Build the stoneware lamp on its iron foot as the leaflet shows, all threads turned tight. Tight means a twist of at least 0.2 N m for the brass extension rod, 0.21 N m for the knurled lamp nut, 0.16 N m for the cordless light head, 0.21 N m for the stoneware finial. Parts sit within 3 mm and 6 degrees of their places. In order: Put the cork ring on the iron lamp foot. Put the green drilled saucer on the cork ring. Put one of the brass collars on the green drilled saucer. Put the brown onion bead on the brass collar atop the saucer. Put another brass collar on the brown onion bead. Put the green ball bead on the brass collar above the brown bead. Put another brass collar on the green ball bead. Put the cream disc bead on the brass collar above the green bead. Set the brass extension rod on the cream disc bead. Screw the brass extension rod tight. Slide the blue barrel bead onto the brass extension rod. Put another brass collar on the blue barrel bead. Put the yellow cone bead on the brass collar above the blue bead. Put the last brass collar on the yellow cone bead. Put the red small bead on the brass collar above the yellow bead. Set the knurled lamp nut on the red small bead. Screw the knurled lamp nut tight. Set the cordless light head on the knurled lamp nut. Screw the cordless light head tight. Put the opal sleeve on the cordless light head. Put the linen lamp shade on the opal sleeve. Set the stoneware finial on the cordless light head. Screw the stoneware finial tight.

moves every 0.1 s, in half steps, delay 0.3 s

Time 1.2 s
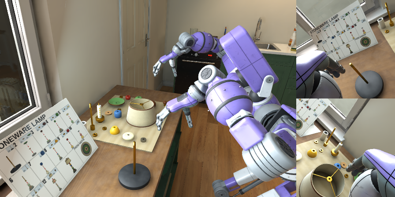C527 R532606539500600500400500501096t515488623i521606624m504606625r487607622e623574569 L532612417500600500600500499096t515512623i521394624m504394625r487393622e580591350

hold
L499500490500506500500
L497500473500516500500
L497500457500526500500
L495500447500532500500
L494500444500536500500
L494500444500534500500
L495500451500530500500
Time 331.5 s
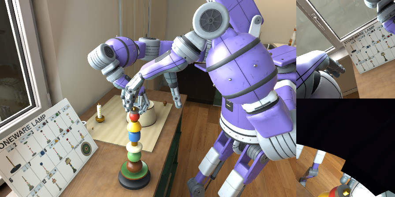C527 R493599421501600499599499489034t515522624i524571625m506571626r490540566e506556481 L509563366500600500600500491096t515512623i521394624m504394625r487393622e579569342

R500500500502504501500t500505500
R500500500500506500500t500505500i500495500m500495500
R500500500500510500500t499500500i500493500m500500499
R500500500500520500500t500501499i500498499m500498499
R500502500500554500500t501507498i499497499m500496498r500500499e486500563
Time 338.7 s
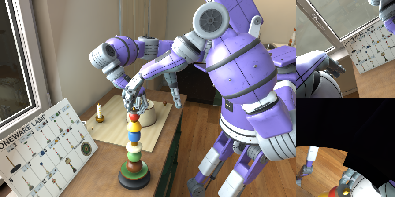C527 R493599420500600500594500466025t515527624i524566626m507567625r490540564e504557488 L509563366499600500600501491096t515512623i521394624m504394625r487393622e578570342

R500500500497606501500r500500497e517440576
R501500498498596499500r500501497
R499500497498584499500e521430521
R498500499498576499500r500501498
R498500499498576499500
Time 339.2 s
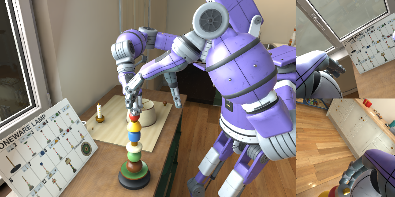C527 R494599420499600501522501402025t515527624i524566625m506567625r490540560e504548514 L509563366499600500600501491096t515512623i521394624m504394625r487393622e579569342

R498500499500576500500
R498500499500578500500t501514496r500501499e501482469
R499500497500590500500
R498500499500602500500
R497500498499606502500
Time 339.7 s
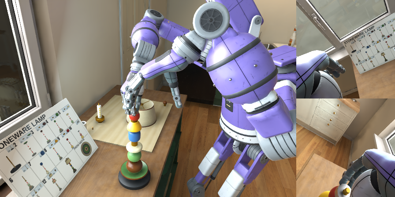C527 R494599420500600500450500414024t515527624i524566625m506566625r490541557e510531514 L509563366499600500600501491096t515512623i521394624m504394625r487393622e579569342

R497500498502608501500e515480399
R497500498502612501500
R497500498502614501500e521500397
R497500501500614500500
R497500501501602498500e522512419
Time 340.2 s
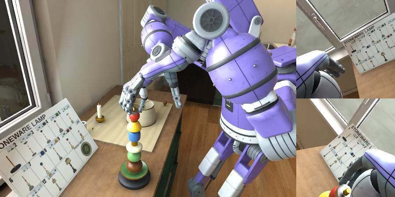C527 R494599420501600499401500489025t514526624i523565625m506566625r490542556e511527495 L509563366500600500600500491096t515512623i521394624m504394625r487393622e578569342

R500500500503562499500
R500500500502524501500
Rt505515497i500495499r499501500
hold
Rt504511497i499496499m500496499
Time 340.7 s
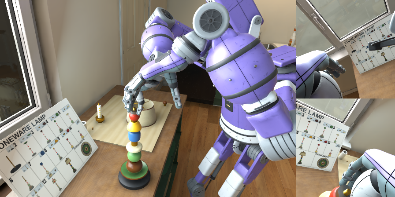C527 R493599420500600500429500571024t512526624i523565625m506566625r490542556e517529473 L509563366500600500600500491096t515512623i521394624m504394625r487393622e578570342

R498500499499498497500t501504499i499499500m500499500r501500500
R498500499499496497500t499499500i499500500m500501500r501499500
R498500499500492500500t500499500i500501500m500501500
R498500499500482500500t500498500i500502500m500502500
R500500500501446498500t500498500i500503500m500502500
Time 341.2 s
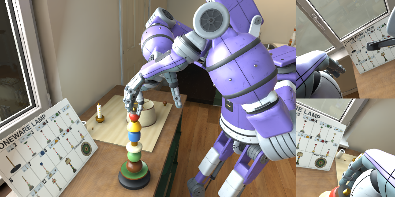C527 R493599420500600500431500572025t512526624i524565625m506567625r490543556e517529473 L509563366499600500600501491096t515512623i521394624m504394625r487393622e578570342

R500500500500408500500t501496500i500505500m500504500r500499502e486478570
R502500501500394500500t502497500i500505500m500504500r500499505
R503500502500390500500t503498500r500498506e483490596
R503502499498390499500t502500500i500502500r500499506
R503500499498390499500m501501500r500499505
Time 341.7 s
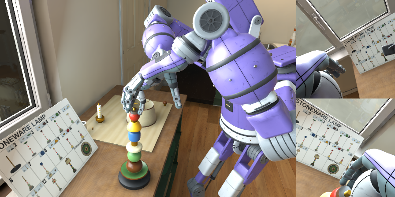C527 R493599420500600500408500539033t512522624i523569625m506570625r490542556e515526481 L509563366499600500600501491096t515512623i521394624m504394625r487393622e579569342

R502502501501394498500e484528594
R501500503500398500500r500500502
R501500503498408499500
R499500502497418498500
R498500499498422499500
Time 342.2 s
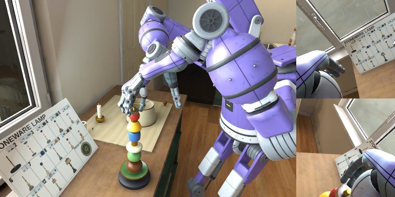C527 R494599420500600501420500440038t515520624i523573625m506573625r490540565e510529507 L509563366499600500600501491096t515512623i521394624m504394625r487393622e579569342

R498500499499422497500
R499500502499420497500
R499502502500416500500
R499502502500406500500
R500502500500396500500
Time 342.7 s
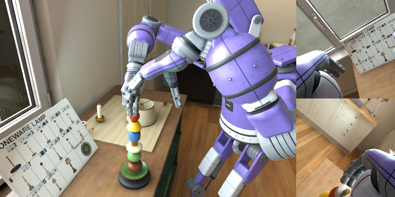C527 R494599420500600500487500401038t515520624i523573625m507573625r490540566e507541517 L509563366499600500600501491096t515512623i521394624m504394625r487393622e579569342

R498500499500392500500e491530406
R498500499500388500500
R500500500502390501500e511504378
R500500500502402501500
R500500500502442501500
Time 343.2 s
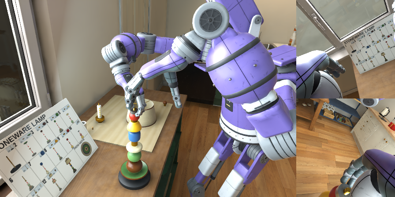C527 R493599421500600499570500428038t515520624i523573625m507573625r490540566e503556503 L509563366499600500600500491096t515512623i521394624m504394625r487393622e579569342

R500502500503480502500
R499500502
hold
hold
hold
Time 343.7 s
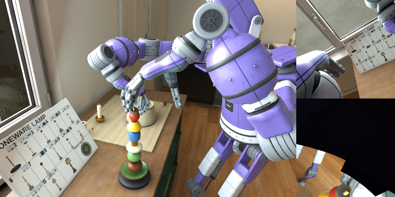C527 R494599420501600499599499489038t515520624i523573625m507573625r490540566e506557481 L509563366499600500600501491096t515512623i521394624m504394625r487393622e579569342

Rt500505500i500496500m500495500
hold
Rt500505500i500496500m500495500
Rt500504500i500496500m500495500
Rt500504500i500496500m499500500
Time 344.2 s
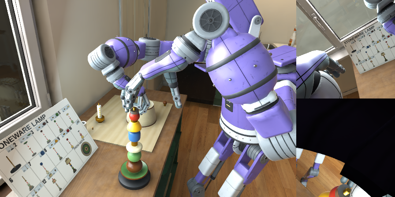C527 R493599421500600500599500489036t515521624i523572625m507572625r490540566e506556481 L509563366499600500600501491096t515512623i521394624m504394625r487393622e579570342

Rt500499500i500495500
Rt501507498i500497499m500495498
Rt502519495i499492498m500489497r500500498
Rt502519495m500490497r500500497
Rt502521494i499491497m500489496r500500497
Rt502522493i498490497m500488496r500500497
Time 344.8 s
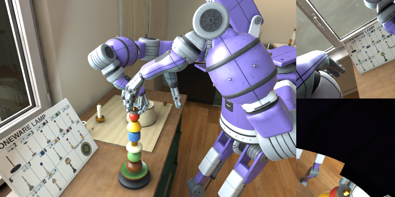C527 R493599421500600500599500489026t515526624i524566625m506568625r490540566e506556481 L509563366499600500600501491096t515512623i521394624m504394625r487393622e579570342

Ri498489497r500500497
Rt502523492m499488495r500500497
Rr500500497
R500500500500528500500
R500500500500574500500t502523492i499489496r500501498e482496586
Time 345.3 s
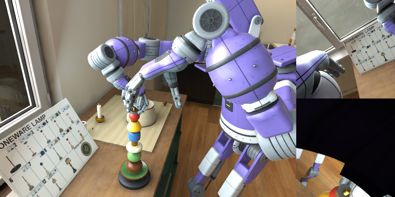C527 R493599421500600500599500489024t515528624i523566625m507567625r490540561e506556481 L509563366499600500600501491096t515512623i521394624m504394625r487393622e579570342

R502500501500600500500t502525491i498488496m500487495r500501498
R503500499500608500500t503528489i498486495m500486494
R501500498497610501500t505530488i498486495m500484494r500501499e501478608
R499500497497610501500m499484494
R499500497498602499500r499501499e518442567
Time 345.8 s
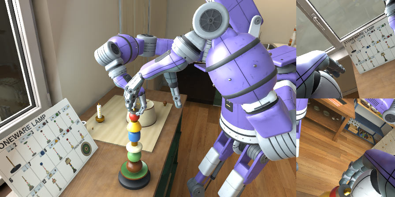C527 R494599421500600501578501437023t513528624i524565625m506568625r490541557e503556495 L509563366499600500600501491096t515512623i521394624m504394625r487393622e578570342

R499500497498588499500t506530488r499501499
R499500497498582499500e523426517
R499500497498578499500
R499500497500576500500
R497500498500574500500t509530488e510460478
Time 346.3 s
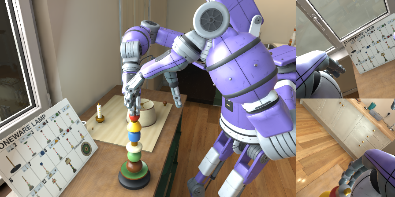C527 R494599421500600501496501400023t513528624i525565625m506567625r489543556e506544516 L509563366499600500600501491096t515512623i521394624m504394625r487393622e579569342

R497498498499550502500
R497498498
hold
Rt511530488
hold
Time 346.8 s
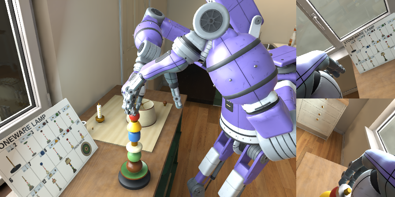C527 R494599420499600500443500418022t511528624i525564624m506567625r489543556e510531514 L509563366499600500600501491096t515512623i521394624m504394625r487393622e579570342

hold
R497498498498518499500
R497498498498530499500
R497498498500522500500t511531488i496486496
hold
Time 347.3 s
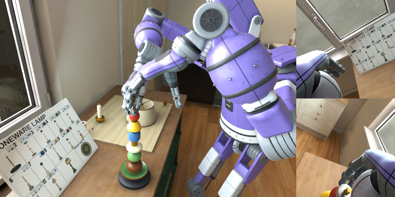C527 R494599420499600500442499419022t512528624i525564624m506567625r489543556e510531513 L509563366499600500600501491096t515512623i521394624m504394625r487393622e579569342

R497498498500504500500
hold
hold
R496500500501518498500t512531487
R496500500501530498500
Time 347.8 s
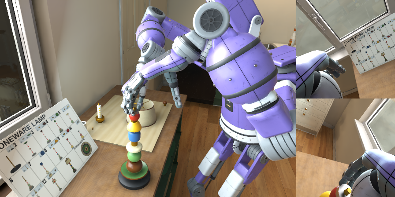C527 R494599420500600499432499427023t513528624i524565625m506567625r489543556e510529511 L509563366499600500600501491096t515512623i521394624m504394625r487393622e579570342

R496498500500522500500
hold
R498500499500504500500
hold
hold
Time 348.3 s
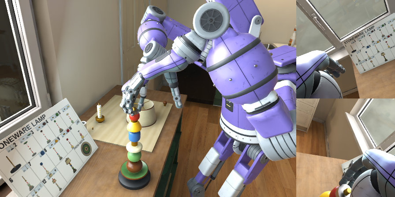C527 R494599420500600499423500436023t515528624i524565625m506566625r489543556e510528509 L509563366499600500600501491096t515512623i521394624m504394625r487393622e579570342

R497500498500518500500
R497500498500530500500
R498498499500524500500
hold
hold
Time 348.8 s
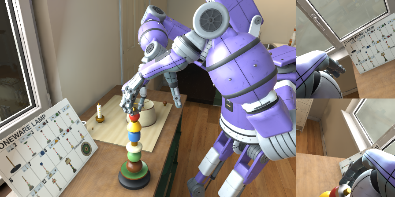C527 R494599420500600499418499443023t515528624i523565625m506566625r489543556e510528508 L509563366499600500600501491096t515512623i521394624m504394625r487393622e579570342

hold
R497500498501518498500
R497500498501530498500
R498500499500524500500
R496500503
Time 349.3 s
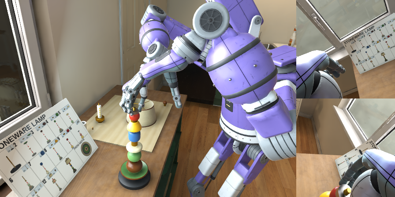C527 R494599420500600499414499449023t514528624i523565625m506566625r489543556e511527506 L509563366499600500600501491096t515512623i521394624m504394625r487393622e579570342

Rt497523491m500484493
Rt491516493i499489496m500485494
Rt491508498i500491497m500488495
Rt491509497m500488495
Rt492510496i499490496m500486494
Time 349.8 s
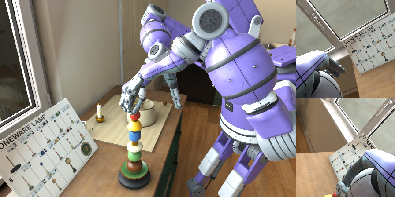C527 R493599419499600499408499461000t528550616i521557623m505560623r489543556e511527502 L509563366500600500600500491096t515512623i521394624m504394625r487393622e579570342

Rt493508497i499490497m500488495r500500501
Rt491495502i500499499m500497498r501499504
Rt490477507i501510501m500510501r501497507
Rt489469507i501515501m500515501r500499506
Rt488468507i501513501m500515502r500499506
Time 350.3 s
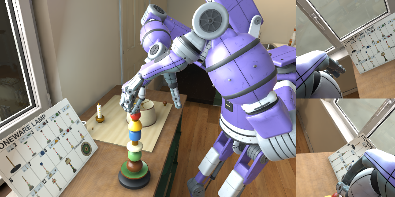C527 R493599419499600499408499461000t528552617i522557624m506558624r489543556e511527502 L509563366500600500600500491096t515512623i521394624m504394625r487393622e579570342

R505508507504500497500t488468505m500507501r500500504
R503508506t488473503
Rt495491500
Rt501504500
Rt503508500
